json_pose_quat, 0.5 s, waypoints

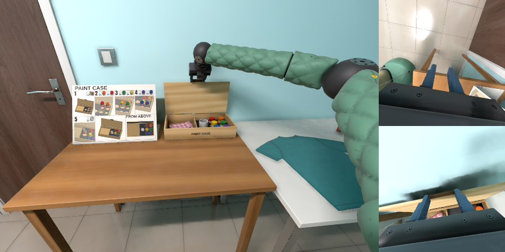R 1017 -287 1077, 72 -12 -69, -16 -99 0, 60. L 741 564 962, 0 1 -100, 98 -19 0, 29. Base. Camera 151 -19 1244, 86 -22 -46, -24 -97 0
{"right": {"position": [1.017, -0.287, 1.077], "rotation": [0.032, 0.916, -0.073, 0.393], "gripper": 0.060}, "left": {"position": [0.741, 0.564, 0.962], "rotation": [0.003, -0.772, -0.635, -0.001], "gripper": 0.029}, "base": [0.000, 0.000, 0.000]}

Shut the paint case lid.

{"right": {"position": [0.929, -0.274, 1.054], "rotation": [0.034, 0.903, -0.070, 0.421], "gripper": 0.057}, "left": {"position": [0.741, 0.564, 0.963]}}
